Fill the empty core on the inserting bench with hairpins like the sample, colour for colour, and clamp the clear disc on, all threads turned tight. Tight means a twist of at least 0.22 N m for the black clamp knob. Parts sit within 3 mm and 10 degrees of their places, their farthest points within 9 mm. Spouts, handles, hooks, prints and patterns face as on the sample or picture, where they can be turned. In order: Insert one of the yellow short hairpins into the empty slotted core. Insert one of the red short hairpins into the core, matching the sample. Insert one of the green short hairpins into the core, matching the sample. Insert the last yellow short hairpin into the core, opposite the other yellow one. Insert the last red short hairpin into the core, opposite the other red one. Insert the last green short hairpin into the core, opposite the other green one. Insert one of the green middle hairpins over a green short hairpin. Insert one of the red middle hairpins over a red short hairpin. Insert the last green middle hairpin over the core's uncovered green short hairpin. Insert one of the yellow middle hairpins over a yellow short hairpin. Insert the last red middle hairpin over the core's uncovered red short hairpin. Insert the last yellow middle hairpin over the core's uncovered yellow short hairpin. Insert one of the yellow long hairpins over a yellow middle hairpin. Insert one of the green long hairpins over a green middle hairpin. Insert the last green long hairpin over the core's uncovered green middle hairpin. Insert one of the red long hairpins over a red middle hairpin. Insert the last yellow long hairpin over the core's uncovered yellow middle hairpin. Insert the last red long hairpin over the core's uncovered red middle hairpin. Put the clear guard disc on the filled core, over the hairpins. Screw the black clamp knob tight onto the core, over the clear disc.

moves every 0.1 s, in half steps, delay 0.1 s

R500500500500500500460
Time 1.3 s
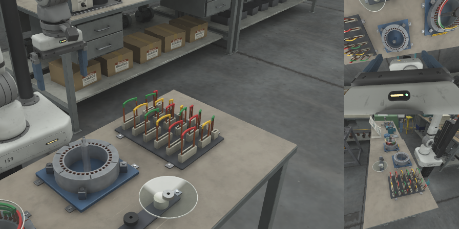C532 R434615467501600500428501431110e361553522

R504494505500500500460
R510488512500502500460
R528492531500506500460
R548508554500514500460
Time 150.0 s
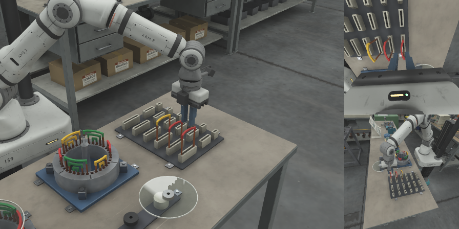C532 R518669503500600500576500435019e431582514

hold
R499508498
R499518498
R497530500
R498536501
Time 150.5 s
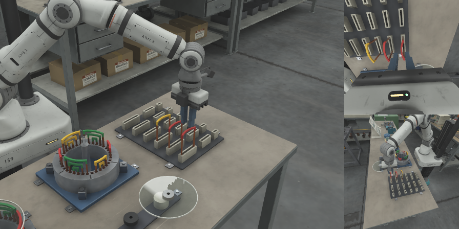C532 R518670503500600500576500435019e431583514

R498532501
R500524500500498500481
R500514500
R500506500500500500500
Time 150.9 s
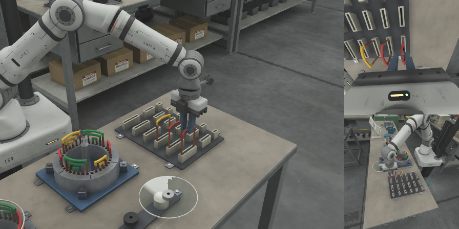C532 R518677503500600500576500435019e433584514

R500502500
hold
hold
hold
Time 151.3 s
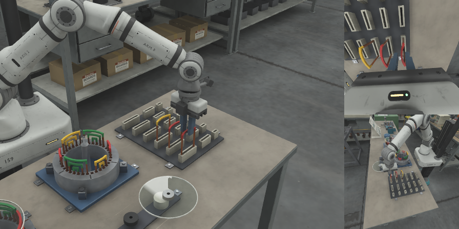C532 R518678503500600500576500435019e433584514

hold
hold
hold
R500486500
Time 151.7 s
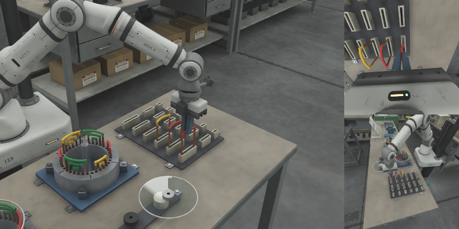C532 R518678503500600500576500435004e433584514

R500468500
R499442498
R496426498500502500500
R486432496500514500500
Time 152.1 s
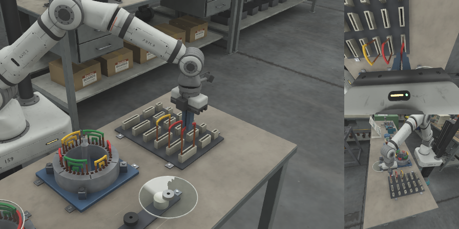C532 R518672503500600500576500435004e432583514

R476450494500524500500
R468466490500534500500
R465474490500538500500
R464480491500538500500
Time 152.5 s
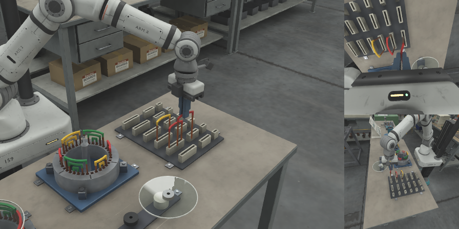C532 R514661502501600500565500424004e426577514

R465482490500538500500
R464484488500540500500
R464484488500540500500
R463486490500538500500
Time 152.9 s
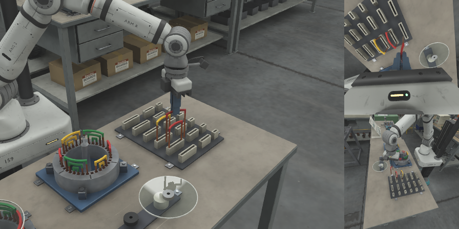C532 R507657499501600500542500409004e419572513

R463486490501538502500
R461488488501540502500
R461488488500540500500
R461488488500538500500
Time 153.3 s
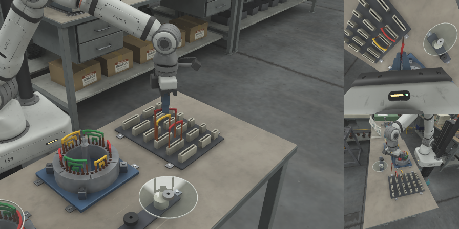C532 R499654497501600501515501401004e412568513

R461486488500538500500
R461488488500540500500
R463490490500540500500
R463490490500538500500
